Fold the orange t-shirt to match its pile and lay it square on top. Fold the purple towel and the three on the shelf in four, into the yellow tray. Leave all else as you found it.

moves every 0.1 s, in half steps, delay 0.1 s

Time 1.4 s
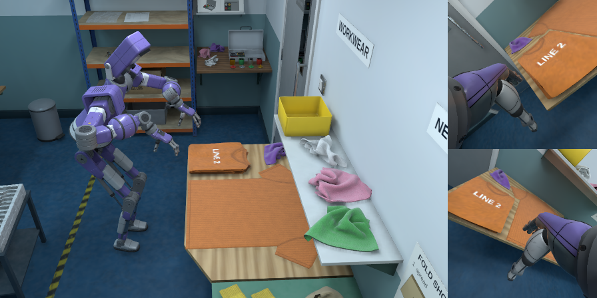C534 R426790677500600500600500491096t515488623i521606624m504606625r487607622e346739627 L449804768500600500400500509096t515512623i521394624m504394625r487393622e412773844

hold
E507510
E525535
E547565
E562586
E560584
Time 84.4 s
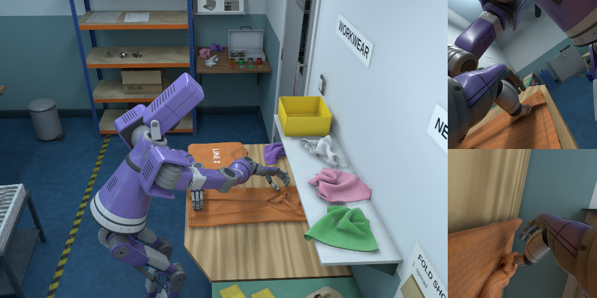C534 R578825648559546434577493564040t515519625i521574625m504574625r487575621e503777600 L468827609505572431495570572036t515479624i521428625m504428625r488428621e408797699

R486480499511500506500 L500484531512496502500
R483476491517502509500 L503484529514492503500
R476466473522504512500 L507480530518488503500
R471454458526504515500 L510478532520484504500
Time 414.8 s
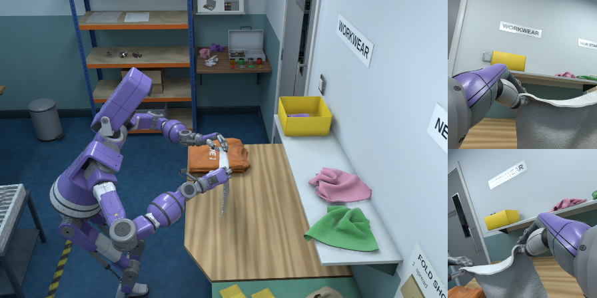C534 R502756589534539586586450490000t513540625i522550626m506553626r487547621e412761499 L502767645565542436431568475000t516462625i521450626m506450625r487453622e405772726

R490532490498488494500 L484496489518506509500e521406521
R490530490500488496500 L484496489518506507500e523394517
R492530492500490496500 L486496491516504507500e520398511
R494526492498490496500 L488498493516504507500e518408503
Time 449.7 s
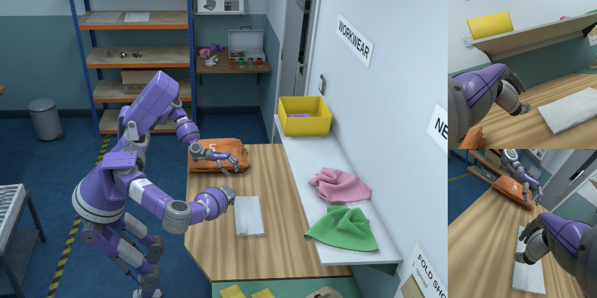C534 R505807589501599512516488598030t515524624i521569625m504570625r488570622e461741502 L513806653557573461421562500030t515476624i521431625m504430625r487430622e430749726

R497500512496496500500 L500498500
hold
hold
hold
L503488512496502500500
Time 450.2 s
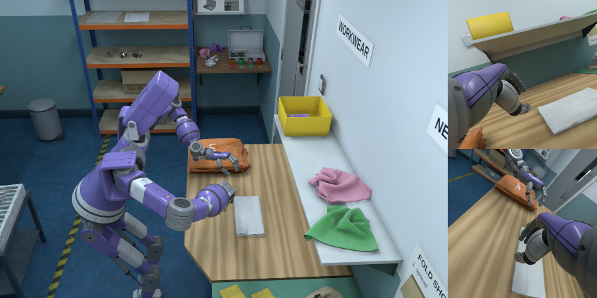C534 R504807591501600509513491599030t515524624i521569625m504570625r488570622e463740504 L513805653556573461421561501030t515476624i521431625m504430625r487430622e430749726

L509476525494506502500
L514462539492508502500
L519454545492510504500
L521452547490512503500
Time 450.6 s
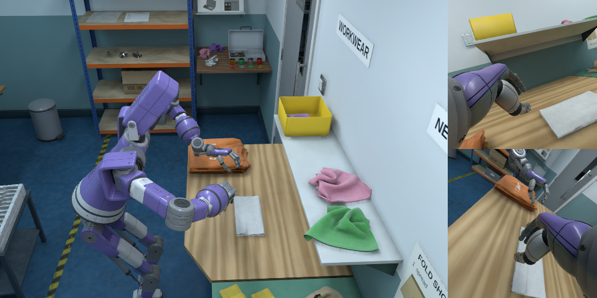C534 R504807591501600509513491599030t515524624i521569625m504570625r488570622e463740504 L515800657554572456420561501030t515476624i521431625m504430625r487430622e425747728

L519452545490510503500
L516460541492508504500
L512468533494506502500
L507484518
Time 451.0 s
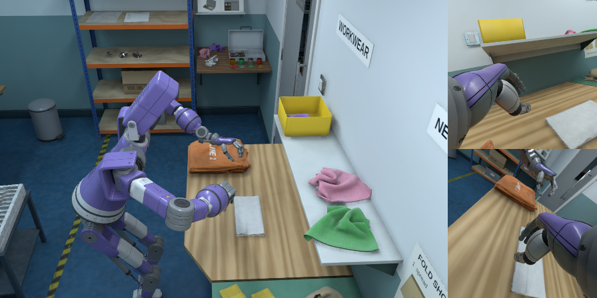C534 R504807591501600509513491599030t515524624i521569625m504570625r488570622e463740504 L518792666549570449419559503030t515476624i521431625m504430625r487430622e418745730

L504494506498502500500
L502498502
hold
hold
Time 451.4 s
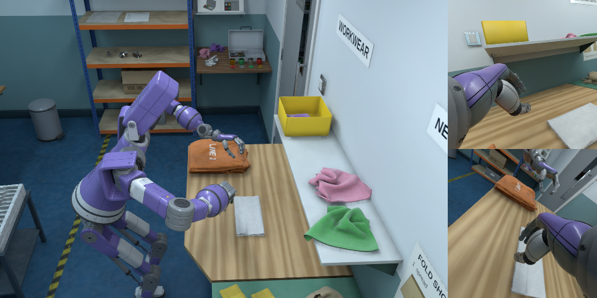C534 R504807591501600509513491599030t515524624i521569625m504570625r488570622e463740504 L519788669547569446419558504030t515476624i521431625m504430625r487430622e416745730

hold
B509502500
B523505499
B539508498
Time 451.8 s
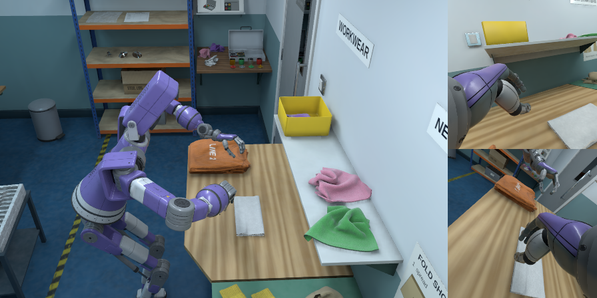C534 R504807591501600509513491599030t515524624i521569625m504570625r488570622e464740505 L519788669548569446419559504030t515476624i521431625m504430625r487430622e417745731

B551511497
B555512497
B551511497
R496498500 B540508498
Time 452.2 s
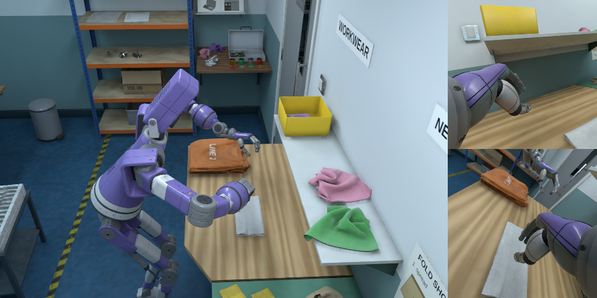C534 R526807596501600509513491599030t515524624i521569625m504570625r488570622e482740509 L543789674547569445419558504030t515476624i521431625m504430625r487430622e437745735

B524505499
R494496498500500498500
hold
hold
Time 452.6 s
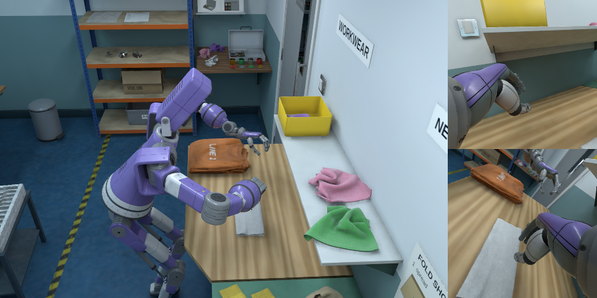C534 R535807598501600509514491599030t515524624i521569625m504570625r488570622e494740512 L552789676546569445419558505030t515476624i521431625m504430625r487430622e449745738

hold
hold
hold
hold
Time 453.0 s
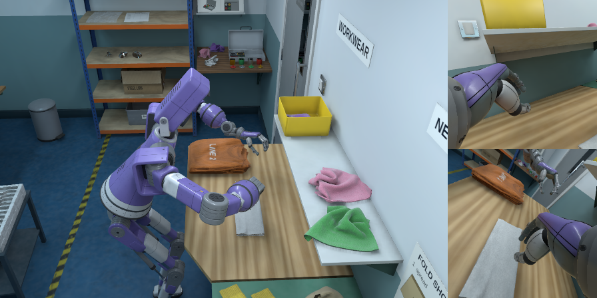C534 R534807598501600509514491599030t515524624i521569625m504570625r488570622e493739512 L551789676547569445419558505030t515476624i521431625m504430625r487430622e448745738

R497500518498498500500t500498500i500502500m500502500r500502500
R498504536496496500500
R499506554494496500500
R499510562492494502500
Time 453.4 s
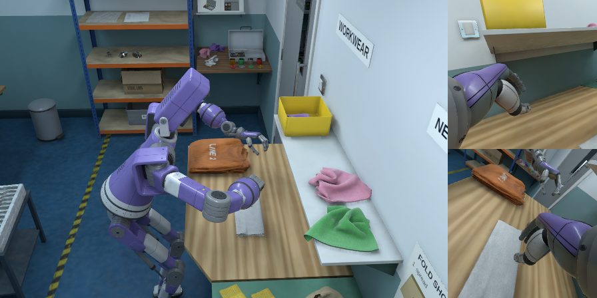C534 R534807603501600507512493599034t515523624i521571625m504572625r488571622e495739514 L551788676547569445419558505030t515476624i521431625m504430625r487430622e448745738

R497516570492492502500
R496524576492492500500
R496530576490492500500
R496534576490492500500
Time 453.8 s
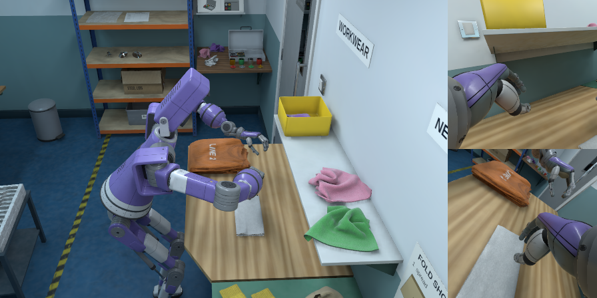C534 R534811617500600501507499600034t515522624i521571625m504572625r488571622e505738527 L551788676547569445419558505030t515476624i521431625m504430625r487430622e448745738

R497540574490492500500
R495544572490492500500
R497550564490492500500
R495558556490494500500
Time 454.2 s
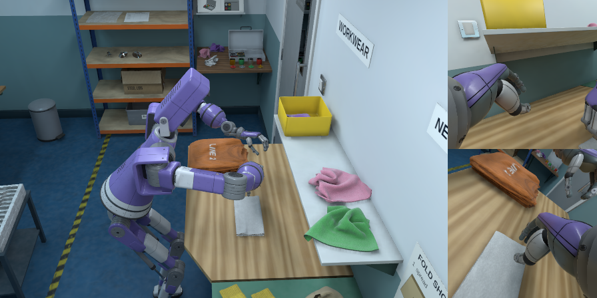C534 R533820632500600493501507600034t515522624i521571625m504572625r488571622e512741545 L551788676547569445419558505030t515476624i521431625m504430625r487430622e448745738

R498560538492496500500
R499554518496496500500
R500548504498498498500
R500540500
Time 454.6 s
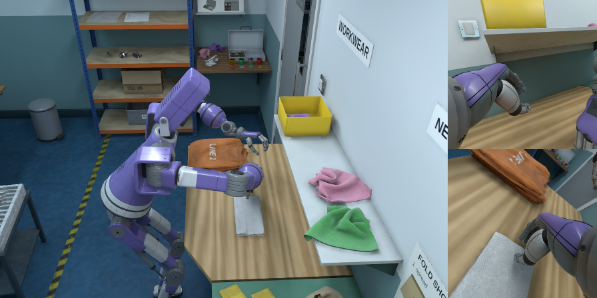C534 R532832639500599488497512599034t515522624i521571625m504572625r488572622e514748557 L551788676547569445419558505030t515476624i521431625m504430625r487430622e448745738

R500522498
R500508500
R500502500
hold
Rt500503500i500499500m500498500r500497500
Rt500505500i500496500m500496500r500495500
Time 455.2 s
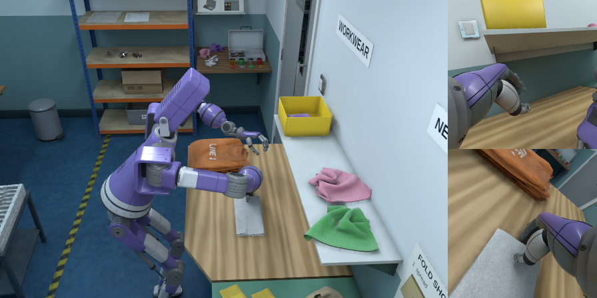C534 R532836639501599488498512599034t515522624i521571625m504572625r488571622e513751559 L551788676547569445419558505030t515476624i521431625m504430625r487430622e448745738

Rm500496500r500495500
Rt500504500m500496500r500495500
Rt500504500i500497500m500496500r500495500
Rt500505500i500497500m500496500r500495500
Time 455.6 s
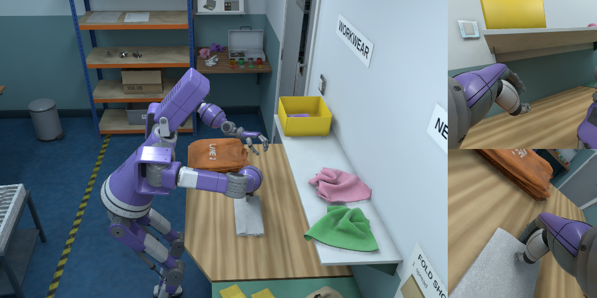C534 R532836639501599488498512599026t515526624i521567625m504567625r488565622e513751559 L551788676547569445419558505030t515476624i521431625m504430625r487430622e448745738

Rt500505500i500496500m500496500r500495500
Rt500505499i500496500m500496500r500495500
Rt500506499m500496500r500495500
Ri500496500m500496500r500495500
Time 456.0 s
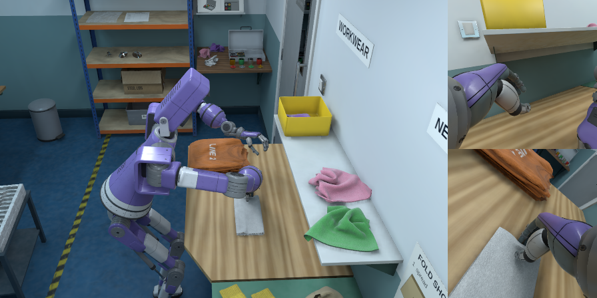C534 R532836639501599487498513599017t515530624i521563625m504562625r488559622e513751559 L551788676547569445419558505030t515476624i521431625m504430625r487430622e448745738

Rt500504500i500496500m500496500r500495500
Rt500504500i500496500m500495500r500495500
Rt500505500i500496500m500495500r500495500
Rt500506500i500496500m500495500r500494500
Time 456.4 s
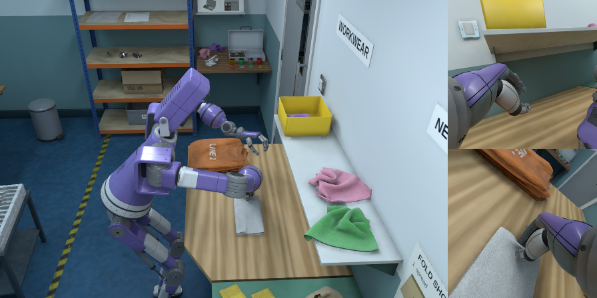C534 R532836639501599488498512599011t515532625i521559625m504557625r488553622e513751559 L551788676547569445419558505030t515476624i521431625m504430625r487430622e448745738

Rt500507499i500495500m500495500
Rt500503499i500495500m500494500
Ri500494500m500493499
Ri500493499m500493499
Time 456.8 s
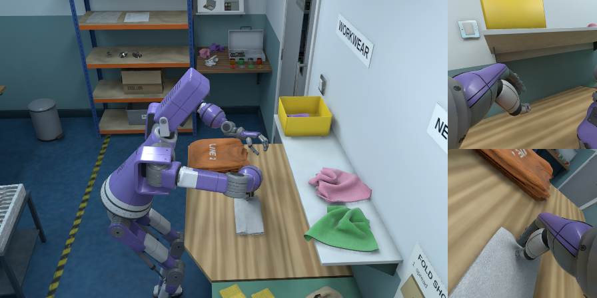C534 R532836639501599488498512599007t515532625i521555626m504552627r488548622e514751559 L551788676547569445419558505030t515476624i521431625m504430625r487430622e448745738

Ri500492498
Rt502521494i499489496m501494497
Rt504537485i498481491m502490493
Rt506547476i497475487m502486491
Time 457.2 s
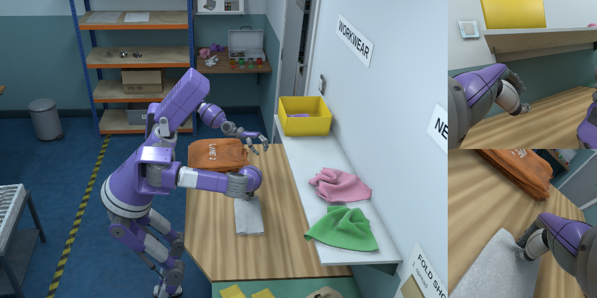C534 R532836639501599488498512599004t515532625i521551626m504550627r488548622e514751559 L551788676547569445419558505030t515476624i521431625m504430625r487430622e448745738

hold
hold
Ri497474486m502484491r500499500
R502504498t507544476i497473486
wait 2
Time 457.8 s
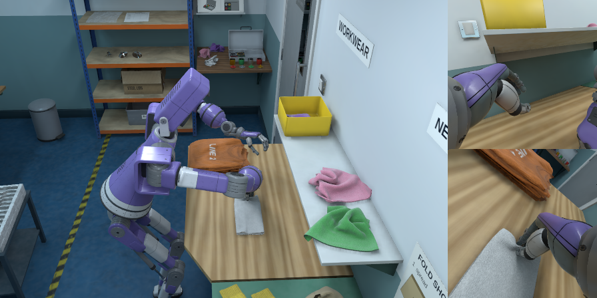C534 R532836639501599488498512599002t514534625i522551626m503551627r488547622e513751559 L551788676547569445419558505030t515476624i521431625m504430625r487430622e448745738

R500506500
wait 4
R500506498
hold
hold
R500498496502500502500
R500490494504500500500e500490490
R502480494506500500500m503483491
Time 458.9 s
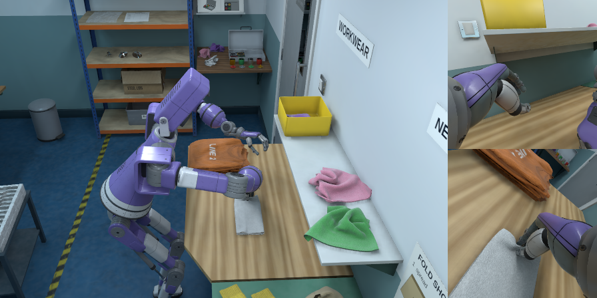C534 R532835638500599488497512599002t514535625i522551626m503551627r488547622e513751558 L551788676547569445419558505030t515476624i521431625m504430625r487430622e448745738

R502470492506500500500t507544476
R500466492506500500500
R500468492506500500500
R500472494
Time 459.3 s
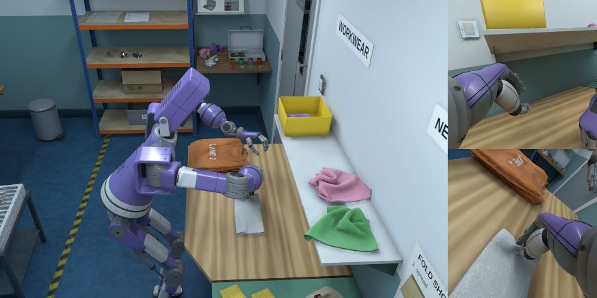C534 R533830637501600492497508600001t514534625i522551626m503551627r488547622e513748554 L551788676547569445419558505030t515476624i521431625m504430625r487430622e448745738

R500478496504500500500
R500488498
R500496498
hold
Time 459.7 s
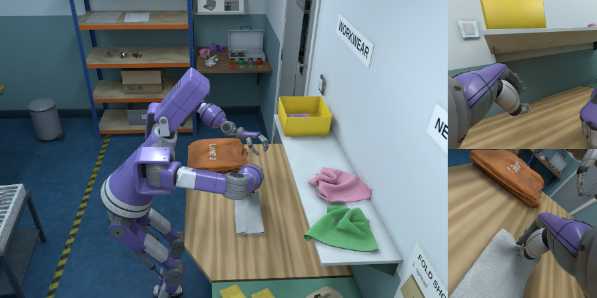C534 R533826636501600495497505600001t514535625i522551626m503551627r488547622e513746551 L551788676547569445419558505030t515476624i521431625m504430625r487430622e448745738

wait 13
R500492494504500500500
R501484486510500500500
R501478478514500501500
R501476476516500501500
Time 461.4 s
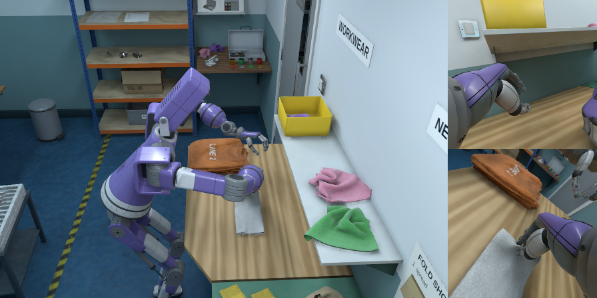C534 R533824635500600499497501600001t514535625i522552626m503551627r488547622e512746548 L551788676547569445419558505030t515476624i521431625m504430625r487430622e448745738

R501474474518500501500t507544476
R501474470520500501500
R502476466522500501500
R500476462524500503500
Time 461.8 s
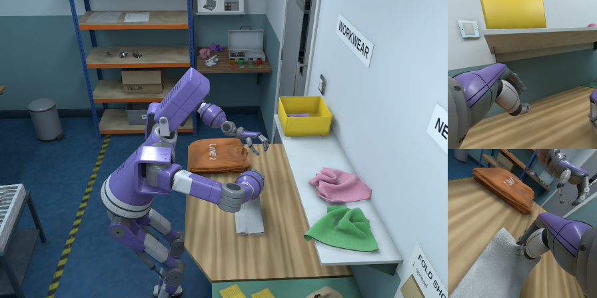C534 R533818629500599513497487599001t514535625i522552626m503551628r488547622e509749537 L551788676547569445419558505030t515476624i521431625m504430625r487430622e448745738

R500480460526500503500
R502482458526500501500
R502486454528500501500
R502486452530500501500
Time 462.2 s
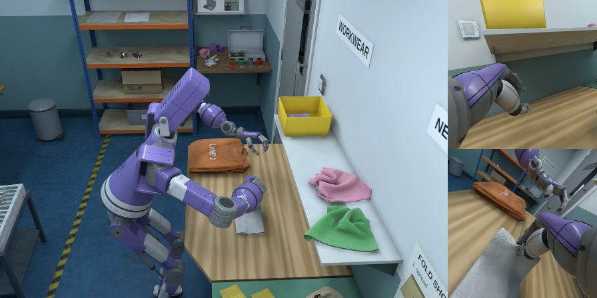C534 R533813622499595530498470595001t514536625i522552626m503552628r488547622e501756525 L551788676547569445419558505030t515476624i521431625m504430625r487430622e448745738

R502490450530500501500
R502492448530500501500
R502498448530500501500
R502502448530500501500
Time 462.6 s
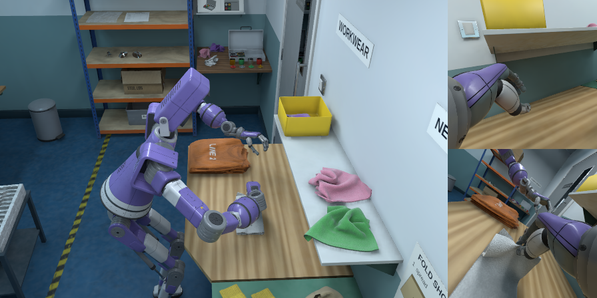C534 R533811612499587550498450587001t514536625i522552626m503552628r488547622e491765515 L551788676547569445419558505030t515476624i521431625m504430625r487430622e448745738

R500508448528500501500
R500514448528500501500
R500518448528500501500
R500520450526500501500
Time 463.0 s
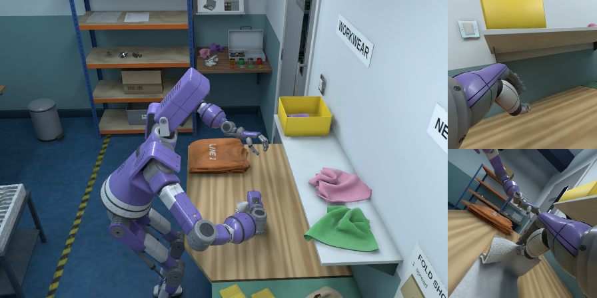C534 R534812601498575567498433575000t513537624i522552626m503553629r488547622e482773511 L551788676547569445419558505030t515476624i521431625m504430625r487430622e448745738

R500524452522500501500
R502526458520500501500
R502530462516500501500
R499532468512500501500
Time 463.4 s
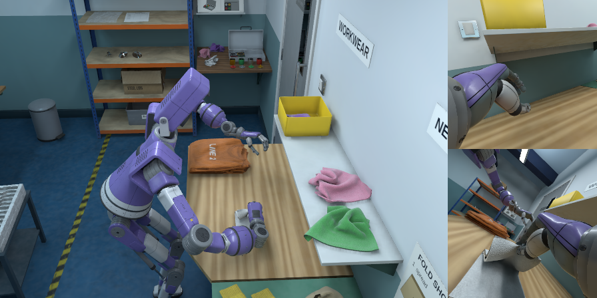C534 R534816593498564577498423564000t513537624i522552626m502553629r488547622e477779511 L551788676547569445419558505030t515476624i521431625m504430625r487430622e448745738

R499534472510500500500
R501530476508500500500
R501518486
R500506496
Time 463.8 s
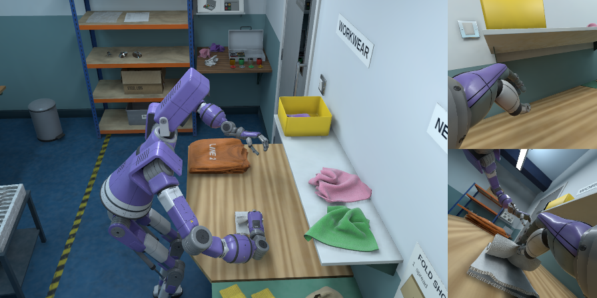C534 R534823587498557582499418557000t513538624i522552626m502553629r488547622e476783514 L551788676547569445419558505030t515476624i521431625m504430625r487430622e448745738

R500502500500500500500
hold
hold
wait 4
R500510492498500500500
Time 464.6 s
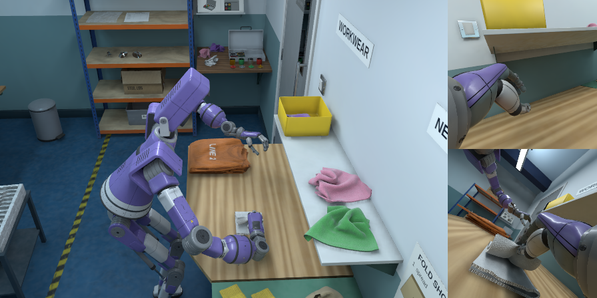C534 R534823586498557582498418557000t513538624i522552626m502553629r488547622e477784515 L551788676547569445419558505030t515476624i521431625m504430625r487430622e448745738

R501520486496500500500
R501524484496500500500
R501524484496500500500
R500516490
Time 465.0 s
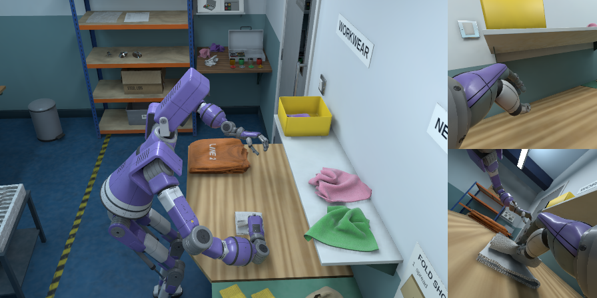C534 R534827584498559581498419559000t513538624i522552626m502553629r488547622e477784515 L551788676547569445419558505030t515476624i521431625m504430625r487430622e448745738

hold
hold
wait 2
R500498498t506536482i497477489m503485490r500503500
R500496500t504515493i499495497m501501497r500508500
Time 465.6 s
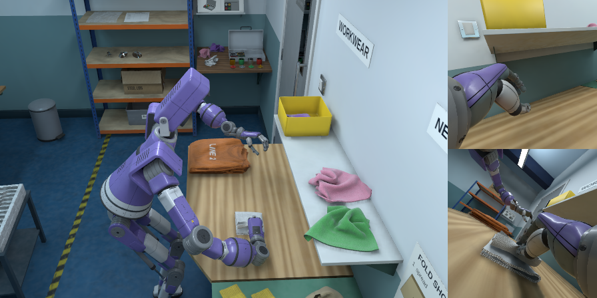C534 R534828583498560580498420560000t513538624i522552626m502553629r488547622e477785516 L551788676547569445419558505030t515476624i521431625m504430625r487430622e448745738

R500496500t502492499i499513499m502513498r499518500
R500496500t502485500i499517499m502515498r500521500
R500496500t502482501i499518498m503515498r500515500
R500496500t501489501i500511500m502508499r500508500
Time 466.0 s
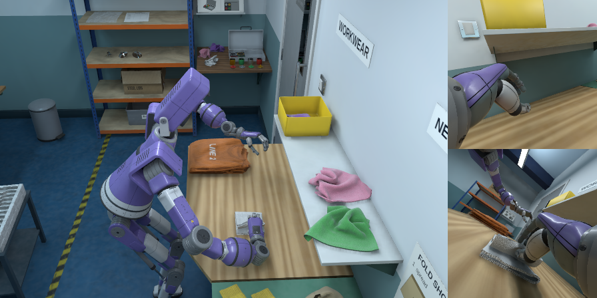C534 R534827583498560580498420560023t515528624i521566625m503566626r487566622e477784515 L551788676547569445419558505030t515476624i521431625m504430625r487430622e448745738

R500496500t500497500i500503500m501503499r500503500
R500496500t500501500
R500496500i500498500
R500496500
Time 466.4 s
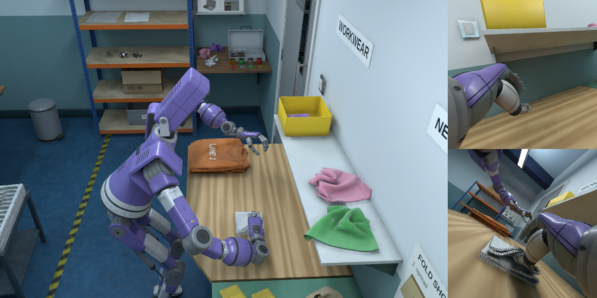C534 R534827583498560580498420560034t515522624i521572625m504571625r487571622e477784515 L551788676547569445419558505030t515476624i521431625m504430625r487430622e448745738

R500496500
R500496500
hold
hold
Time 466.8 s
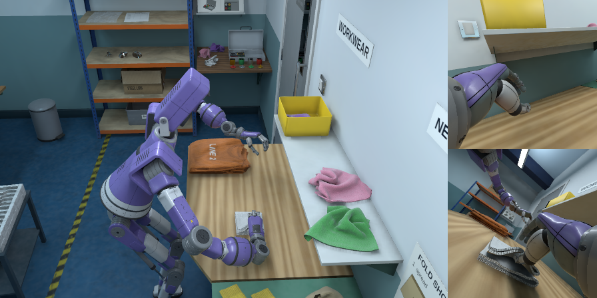C534 R534826583498560580498420560034t515523624i521571625m504571625r487571622e477783514 L551788676547569445419558505030t515476624i521431625m504430625r487430622e448745738

hold
R501494488498500500500
R501488476494500500500
R504482464492500500500
R502480460492500502500
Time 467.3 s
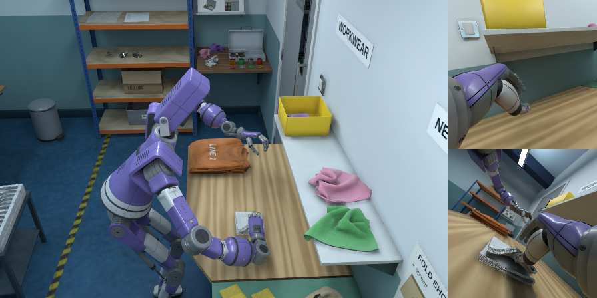C534 R534825580499561579498421561034t515523624i521571625m504571625r487571622e476782513 L551788676547569445419558505030t515476624i521431625m504430625r487430622e448745738

R502474454492506502500
R502468450490510502500
R505464446486514501500
R507460446486518501500
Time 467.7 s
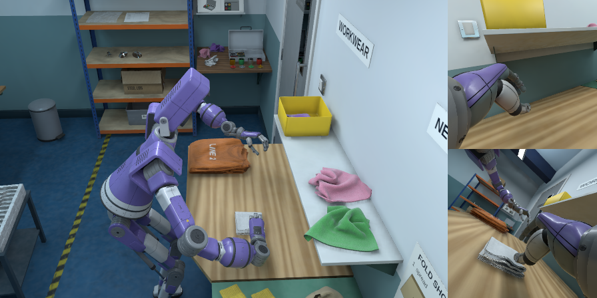C534 R535819569502567574502426567034t515523624i521571625m504571625r487571622e473776506 L551788676547569445419558505030t515476624i521431625m504430625r487430622e449745738

R509458446486520501500
R510456448486518501500
R512456453486516501500
R514456455486516501500
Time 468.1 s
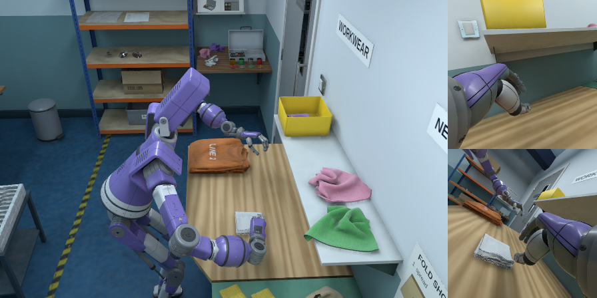C534 R537810558510575565513434574034t515523624i521571625m504571625r487571622e466766498 L551788676547569445419558505030t515476624i521431625m504430625r487430622e448745738

R514458459488516501500
R514462465490514502500
R511468472492512502500
R509476478494508502500
